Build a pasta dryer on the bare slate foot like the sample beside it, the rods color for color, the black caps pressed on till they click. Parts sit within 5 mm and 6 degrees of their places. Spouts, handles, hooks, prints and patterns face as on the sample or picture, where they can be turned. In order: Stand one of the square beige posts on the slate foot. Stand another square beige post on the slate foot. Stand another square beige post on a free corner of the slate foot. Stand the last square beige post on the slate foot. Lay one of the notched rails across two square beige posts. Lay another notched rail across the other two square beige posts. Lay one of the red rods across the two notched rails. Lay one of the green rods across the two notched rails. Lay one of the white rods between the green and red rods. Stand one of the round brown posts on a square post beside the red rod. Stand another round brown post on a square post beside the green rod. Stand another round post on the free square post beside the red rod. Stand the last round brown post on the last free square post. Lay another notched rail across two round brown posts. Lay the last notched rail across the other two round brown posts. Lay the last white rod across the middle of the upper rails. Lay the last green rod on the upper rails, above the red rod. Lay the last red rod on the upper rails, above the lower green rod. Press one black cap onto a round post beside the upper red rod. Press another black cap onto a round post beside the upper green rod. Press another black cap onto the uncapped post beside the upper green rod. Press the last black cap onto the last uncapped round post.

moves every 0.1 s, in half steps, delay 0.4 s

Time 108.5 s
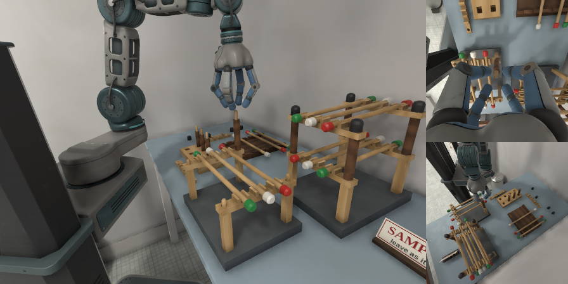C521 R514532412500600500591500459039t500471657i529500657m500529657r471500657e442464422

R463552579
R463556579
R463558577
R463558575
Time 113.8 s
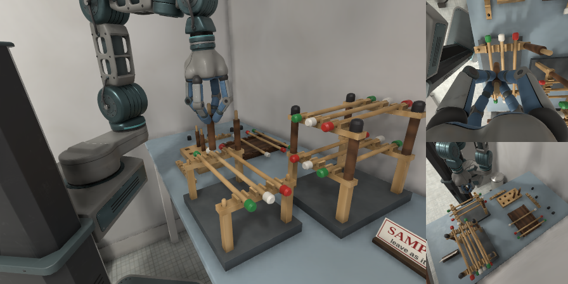C521 R496536382500600501591500459013t500484656i515500657m500516657r483500656e436462418

R509510406
R509514420e535518451
R507520442
R503524462
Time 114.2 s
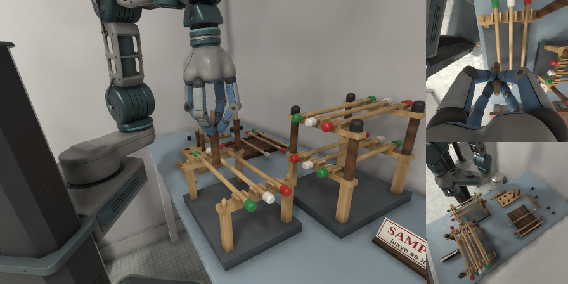C521 R498536359500600501591501459013t500484656i515500657m500516657r483500656e448464406

R502520480
R500514494
hold
R500502502
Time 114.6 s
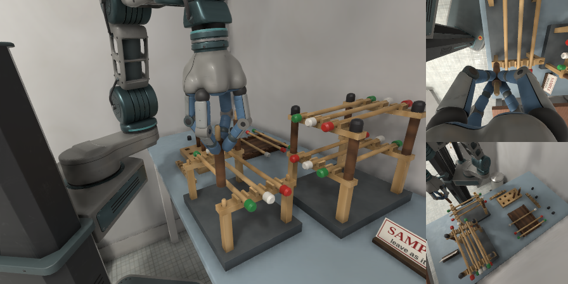C521 R500540343500600501591501459013t500484656i515500657m500516657r483500656e454467397

hold
hold
R498504502498500498500
R498510502496500496500
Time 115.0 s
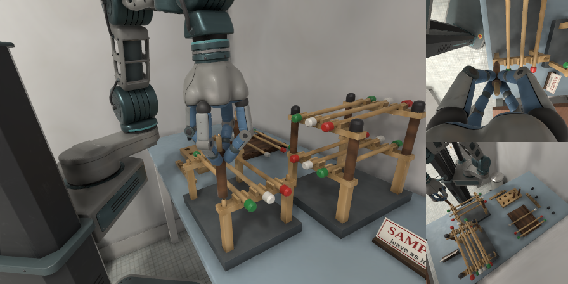C521 R500542342500600500591500459013t500484656i515500657m500516657r483500656e454467396

R500514502
R500518502
R500522500
R500524500
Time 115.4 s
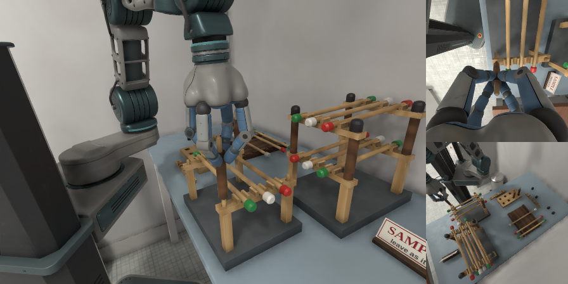C521 R500544342501600499591498459013t500484656i515500657m500516657r483500656e453467397

R500524502
R500524502
Rt500519489m501468478r530500479
R500514502t500520489r530500480
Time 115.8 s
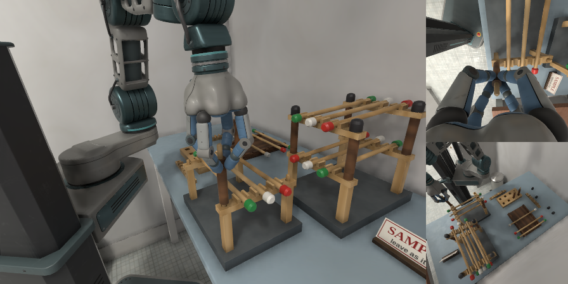C521 R500547342502600498591498459013t500484656i515500657m500516657r483500656e454467397

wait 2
R502510502t500510495i483500491m500483491r516500492
R502504502t500500499i499500500m500499500r500500499
R502502500502500502500t500498500i502500500m500502500r498500500
R500498500504500504500t500496500i504500500m500504500r496500500
R500488500t500490500i512500499m500512499r490500500
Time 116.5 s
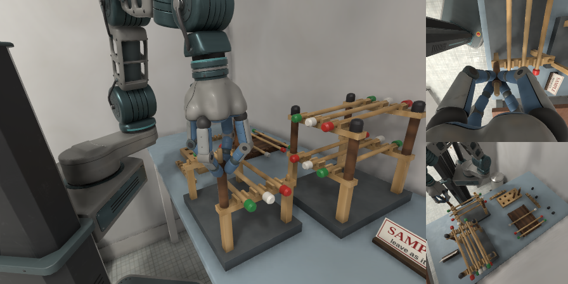C521 R500549342502600498591497459013t500484656i515500657m500516657r483500656e454467397

R500474500t500488501i513500500m500513500r488500501
R500454500t500492501i509500500m500509500r492500500
R500440502t500497501r497500501
R500442506
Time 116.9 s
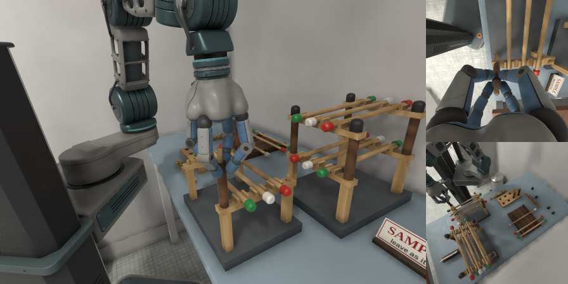C521 R500548342500600500591500459023t500479656i520500657m500520657r479500657e454468396

R498454516
R493470542
R489480568
R483494592
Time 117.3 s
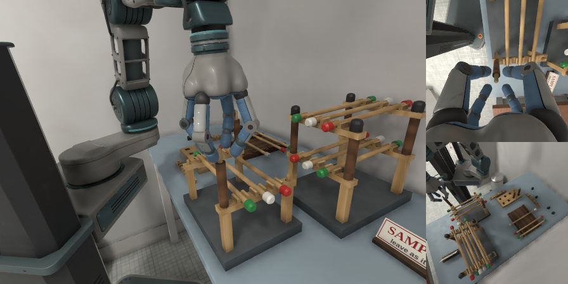C521 R500536343500600500591500459040t500471657i529500657m500529657r471500657e453466398

R480506604
R480514610
R482518610
R482522608
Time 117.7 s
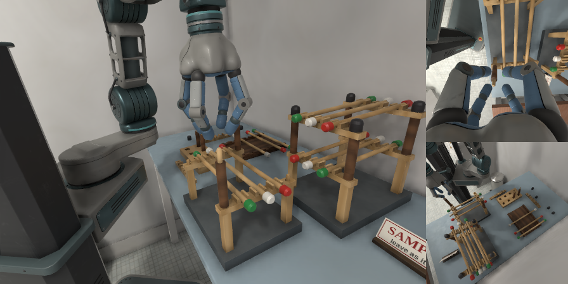C521 R498532356500600500591500459040t500471657i529500657m500529657r471500658e446464407

R482524606
R482526606
R482528608
R482528608
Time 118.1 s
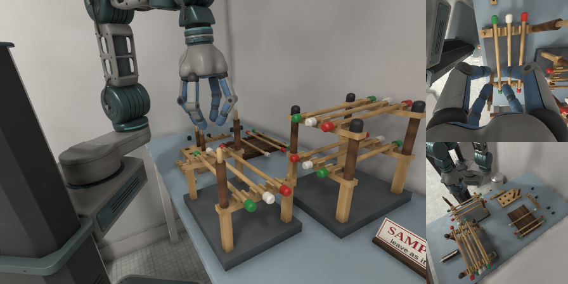C521 R494536380500600499591500459040t500471657i529500657m500529657r471500658e433462419

R480528606
R480530604
R482530606
R482530606
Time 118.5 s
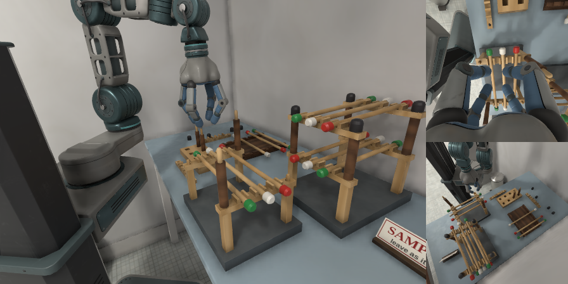C521 R490542403500600499591500459040t500471657i529500657m500529657r471500658e423462425

R482530606
R482532606
R482532606
R482530604
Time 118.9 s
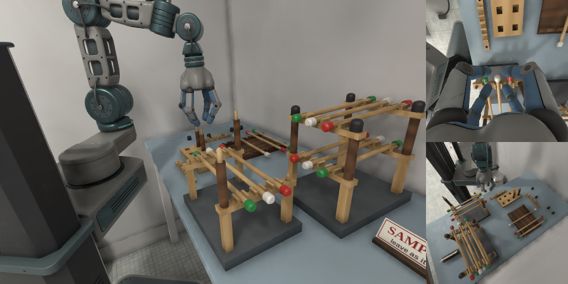C521 R486548426500600499591500459040t500471657i529500657m500529657r471500658e417462426

R482530604
R484530606
R484530606
R482528606
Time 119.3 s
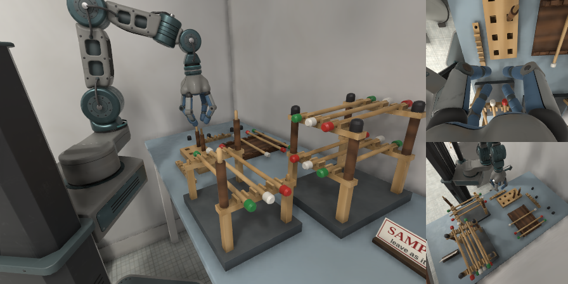C521 R482555449500600499591500459040t500471657i529500657m500529657r471500658e418463429

R484528604
R487526596
R489524586
R491520568e509524538
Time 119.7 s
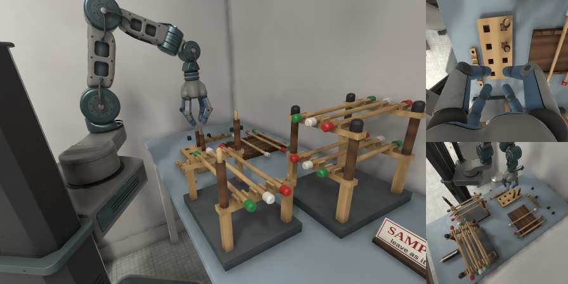C521 R478562472500600499591500458040t500471657i529500657m500529657r471500658e423465438

R493518550
R496514526
R500510510
hold
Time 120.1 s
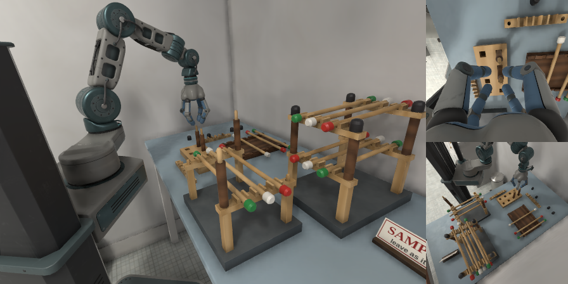C521 R475567491500600499591500459040t500471657i529500657m500529657r471500658e427470447

R500502500
hold
hold
hold
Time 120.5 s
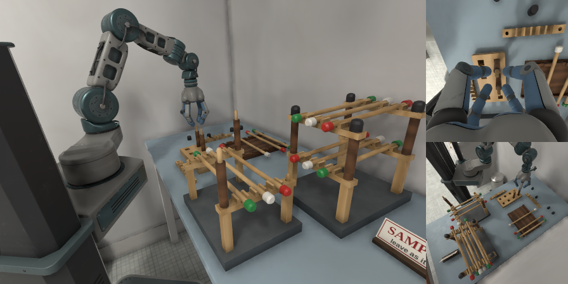C521 R475569495500600500591500459040t500471657i529500657m500529657r471500658e428472450

hold
R500518500t500505500i496500500m500496500r506500499
R500538500
R500552500t500505500m500496500r505500500
R500554500t500505500i496500500m500496500r504500500
R500540498t500505500i496500500m500496500r504500500
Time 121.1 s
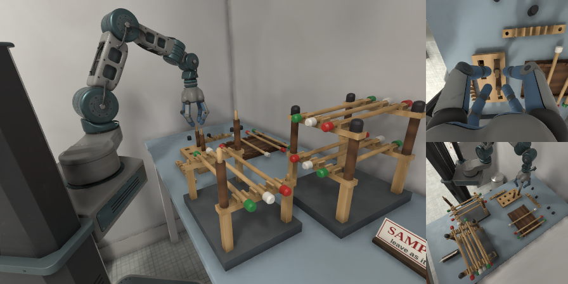C521 R475570495500600500591500459039t500471657i529500657m500529657r471500658e428472450

R500524500t500505500m500496500r505500500
R500512500t500505500i496500500m500496500r504500500
Rt500505500i496500500m500496500r504500500
R500498500t500505500m500496500r504500500
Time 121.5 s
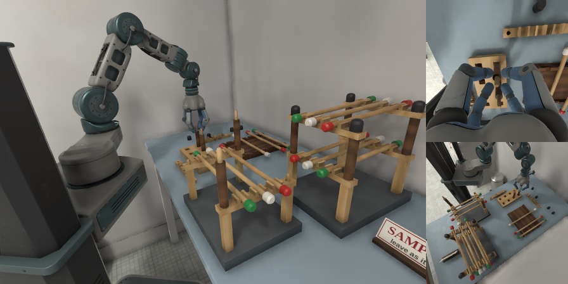C521 R475581495500600500591500459028t500478657i524500657m500524657r477500657e432475453

R502492500t500505500i496500500m500496500r504500500
R502484500t500500499i496500500m500501500r499500500
R500472500t500505497i493500497m500492496r507500496
R498450498t500513492i481500489m500479488r520500488
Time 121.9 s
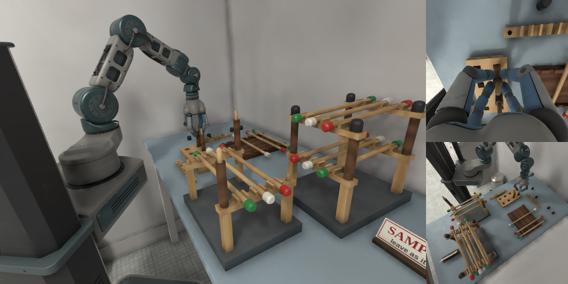C521 R475583494500600500591500459018t500483658i520500657m500520657r482500657e432476454

R500428498t500517491i478500486m500475485r525500485
R502410488t500517491i477500486m500475485r525500485
R502400478t500518490i475500484m500472483r527500483
R503400462t500520488i472500482m500470481r530500480
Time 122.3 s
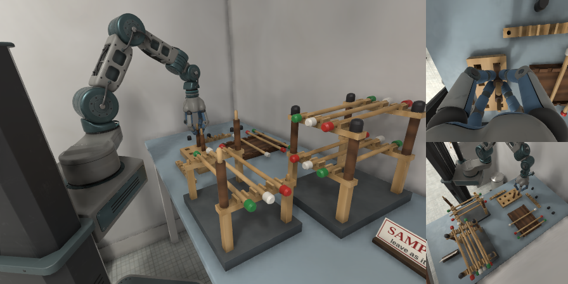C521 R475578494500600500591500459016t500485657i518500657m500519657r483500657e430474452

R505408444t500521487i471500480m500468479r531500479
R509420426
R511434414
R515448404
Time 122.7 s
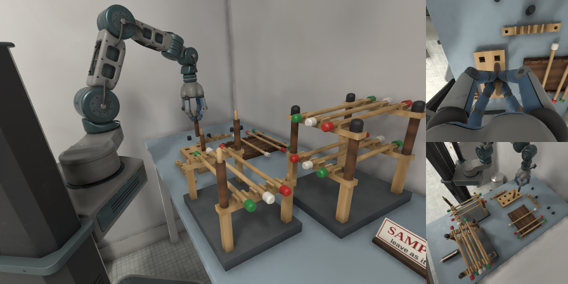C521 R475558491500600501591500459013t500486657i517500656m500518657r484500656e424468444

R520460398
R522472394
R524478394
R530484392
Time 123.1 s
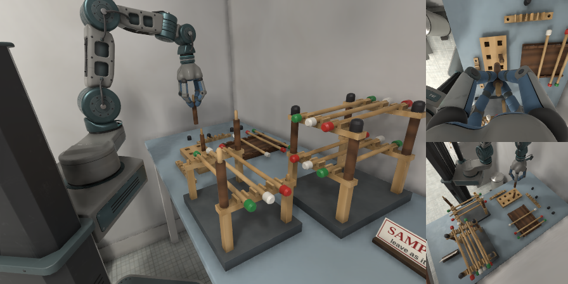C521 R477542475501600501591500459013t500486656i516500656m500518657r485500656e417463433

R534490392
R536494395
R538496395
R542500397
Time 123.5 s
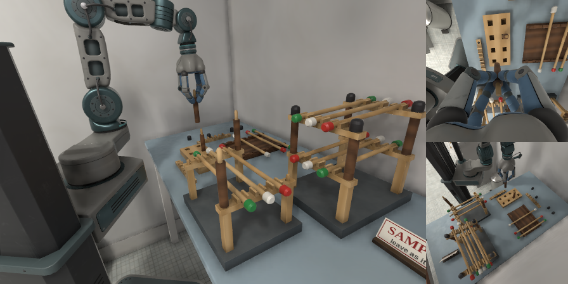C521 R482536452500600501591500459013t500486656i516500656m500518656r485500656e414462427

R546502399
R549502401
R551504401
R555506403
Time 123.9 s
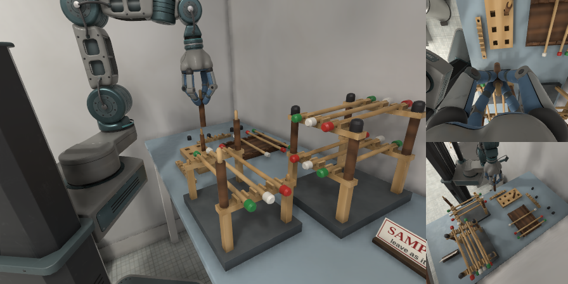C521 R489534429500600501591500459013t500486656i516500656m500518656r485500656e419462426

R557506405
R559506409
R561508411
R565508413t500520488m499468479
